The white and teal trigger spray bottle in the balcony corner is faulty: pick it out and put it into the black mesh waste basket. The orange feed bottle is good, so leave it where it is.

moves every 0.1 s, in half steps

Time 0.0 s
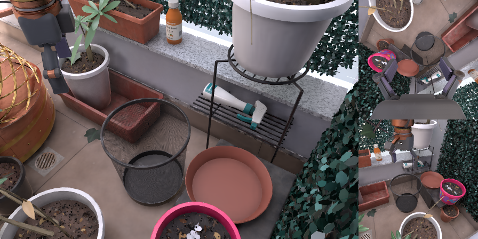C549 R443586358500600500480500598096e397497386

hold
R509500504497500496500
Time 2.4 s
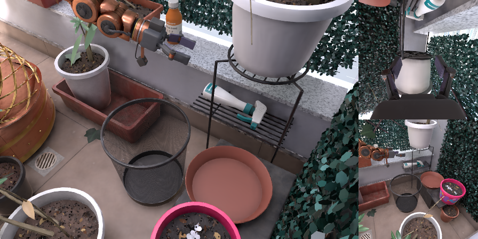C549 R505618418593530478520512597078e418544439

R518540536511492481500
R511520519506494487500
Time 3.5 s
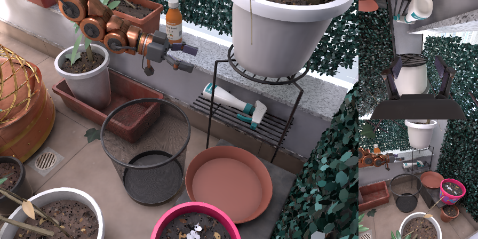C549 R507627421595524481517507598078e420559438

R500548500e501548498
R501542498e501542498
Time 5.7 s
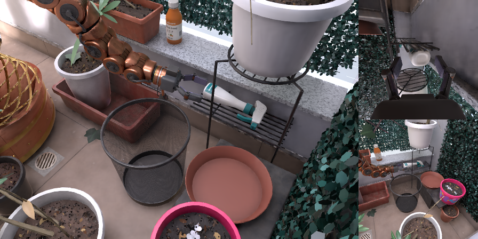C549 R517656420594519473526507596078e424594439

R538506492500510496500
R533506492499508497500
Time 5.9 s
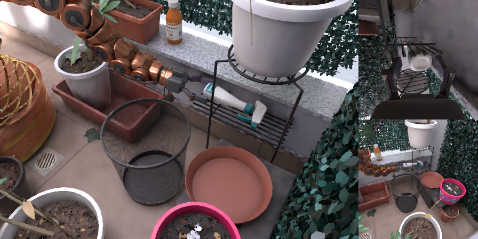C549 R521656419594517469530506595078e426598440

R531504491499506497500
R529500490499506497500
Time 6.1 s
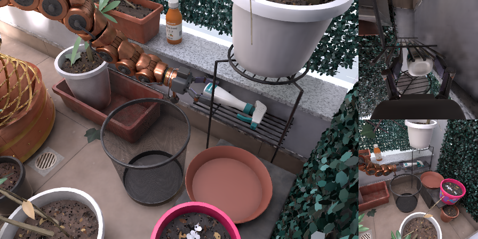C549 R525656418593516467532506594078e427601440

R524504492500506500500
R515502496
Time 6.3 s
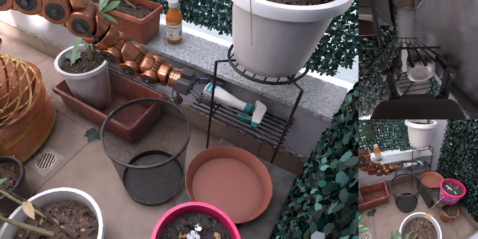C549 R528657417592516465534506594078e428603441

hold
hold
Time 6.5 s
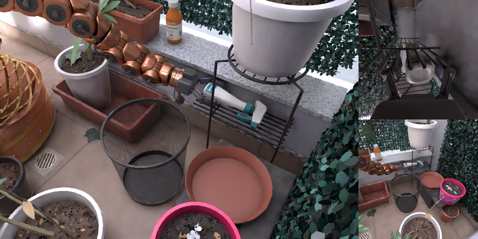C549 R528657417592516465535506594078e428603441

R500500500500500500460
R500500500500500500460
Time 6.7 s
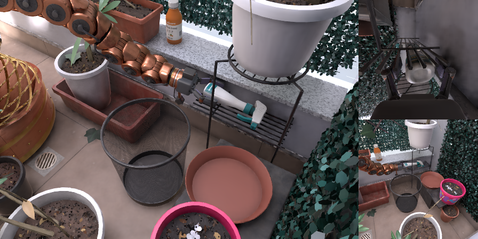C549 R528657417592516465535506594078e428603441

R500500500500500500460
R501500498500500500460
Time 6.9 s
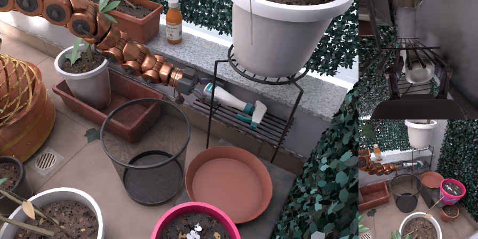C549 R528657417592516465535506594066e428603441

R501500498500500500460
R500500500500500500460
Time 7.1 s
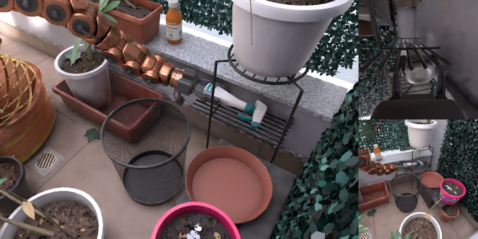C549 R528657416592516465535506594054e428604441

R501500503500500500460
R501502503500500500490
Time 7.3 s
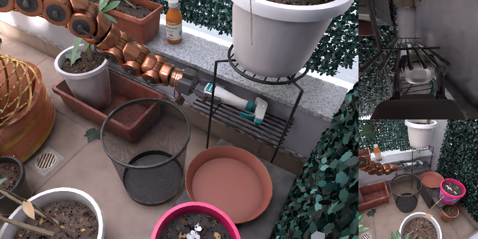C549 R528657417592516464535506593051e428604441

R499502502500500500490
R500502500500500500490
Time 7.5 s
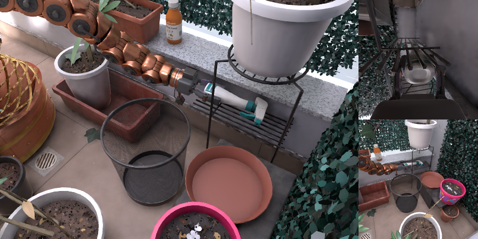C549 R528657417592516464535506593050e429604441

hold
hold
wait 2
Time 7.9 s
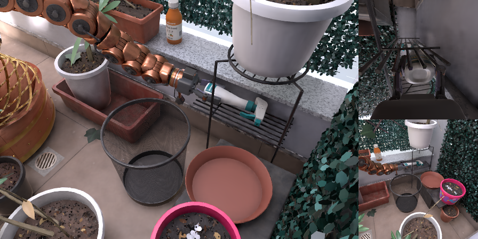C549 R528657417592516464535506593050e429604441

R481492506500494500500
R462484510501490503500
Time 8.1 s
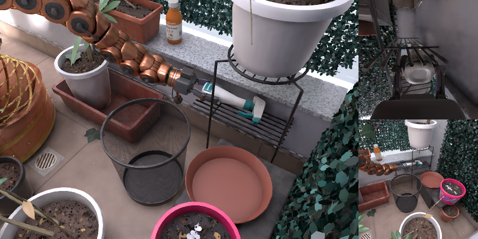C549 R525656418593517467533506594050e428602441

R448474506504486511500
R440472504507482517500
